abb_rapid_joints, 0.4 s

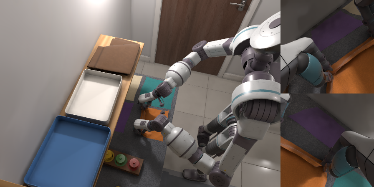R joints 38 35 -68 109 7 -71 66, 555 -33 22, 2 1 -100, 100 9 2, 0, tips 20 50 153, 30 60 154, 6 59 154. L joints 5 22 -21 114 4 -69 26, 536 157 21, 2 0 -100, -100 5 -2, 0, tips 21 -43 153, 30 -61 154, 6 -57 152. Torso joints 569. Base. Camera 420 898 1522, 10 -57 -82, -97 -23 4
T_ROB_R: MoveAbsJ [38.1,34.6,-68.2,108.9,7.2,-71.1,66.3], vmax, fine, tool0;
T_ROB_R: g_MoveTo 0.0;
T_ROB_R: Set_thumb [19.7,49.7,153.0];
T_ROB_R: Set_index [30.4,60.4,154.2];
T_ROB_R: Set_middle [5.7,59.1,153.5];
T_ROB_L: MoveAbsJ [5.3,21.6,-20.8,113.9,4.3,-69.1,25.7], vmax, fine, tool0;
T_ROB_L: g_MoveTo 0.0;
T_ROB_L: Set_thumb [21.0,-43.1,152.8];
T_ROB_L: Set_index [29.5,-61.3,154.5];
T_ROB_L: Set_middle [6.2,-57.1,152.3];
Set_torso [568.6];
Set_base [0.0,0.0,0.0];

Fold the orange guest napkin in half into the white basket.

T_ROB_R: MoveAbsJ [38.6,34.2,-67.9,107.9,8.3,-71.3,65.8], vmax, fine, tool0;
T_ROB_R: g_MoveTo 41.3;
T_ROB_R: Set_thumb [21.8,24.7,153.3];
T_ROB_R: Set_index [30.1,88.2,155.4];
T_ROB_R: Set_middle [5.8,89.9,154.5];
T_ROB_L: MoveAbsJ [6.1,21.4,-20.8,112.9,4.5,-68.8,25.4], vmax, fine, tool0;
T_ROB_L: g_MoveTo 56.2;
T_ROB_L: Set_thumb [21.7,-15.8,153.4];
T_ROB_L: Set_index [29.5,-95.7,155.0];
T_ROB_L: Set_middle [6.0,-95.0,154.4];
Set_base [0.0,-0.1,0.0];
